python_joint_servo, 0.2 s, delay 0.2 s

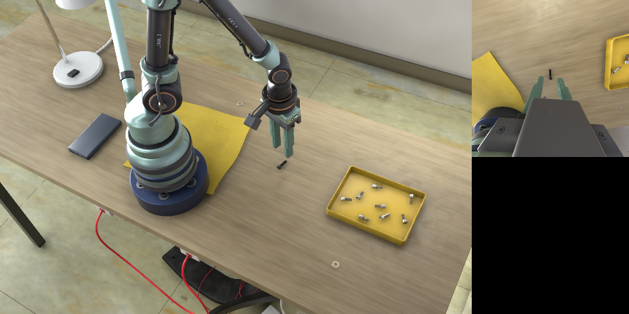R joints 6 7 144 29 -32, 260 -26 63, 0 0 -100, 44 -90 0, 28. Camera 76 -762 980, 7 63 -78, 97 -24 -11
arm.servo_j([0.101, 0.122, 2.516, 0.509, -0.562])
arm.gripper.move(0.028)

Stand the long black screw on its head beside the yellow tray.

arm.servo_j([0.078, 0.247, 2.503, 0.398, -0.659])
